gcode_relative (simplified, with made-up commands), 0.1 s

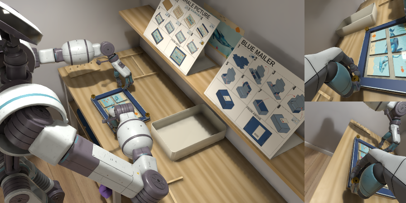R 449 96 52, -1 -1 -100, 21 98 -1, 13, tips 20 42 152, 34 73 154, 9 78 154. L 646 395 53, 1 1 -100, -57 82 0, 13, tips 21 -42 152, 33 -76 154, 8 -75 153. Base. Camera -26 -972 1342, 40 61 -68, 86 -51 5

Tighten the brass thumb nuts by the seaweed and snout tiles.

T1 G91 G1 X0.0 Y0.0 Z0.0 A-0.2 B-0.2 C-9.8 S0.3
T1 M100 (middle) -0.1 1.2 0.9
T2 G91 G1 X0.4 Y0.2 Z-0.1 A0.0 B0.2 C-9.8 S0.0
T2 M100 (thumb) -0.4 3.0 1.0
T2 M100 (index) -0.1 -1.6 0.5
T2 M100 (middle) 0.5 -1.8 0.9
